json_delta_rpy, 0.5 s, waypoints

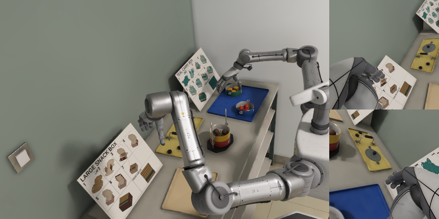R 604 -496 942, 0 0 -100, 78 62 0, 104, tips 8 -19 127, 25 122 129, 7 121 130, -11 122 126. L 603 349 1251, 0 -1 -100, -87 50 0, 104, tips 9 10 133, 25 -112 135, 7 -113 135, -11 -113 131. Base. Camera 28 1085 1995, 47 -68 -56, -87 -48 -15

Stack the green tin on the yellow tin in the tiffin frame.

{"right": {"position": {"x": 30.2, "y": -169.2, "z": -73.1}, "rotation": {"roll": -0.2, "pitch": -0.1, "yaw": 3.7}, "thumb": {"thumb_x": -0.3, "thumb_y": -0.1, "thumb_z": -0.1}, "middle": {"middle_x": 0.0, "middle_y": 0.4, "middle_z": -0.8}}, "left": {"position": {"x": 0.4, "y": -0.6, "z": 0.0}}, "base": {"forward": 0.0, "left": -0.1, "turn_left": 0.0}}
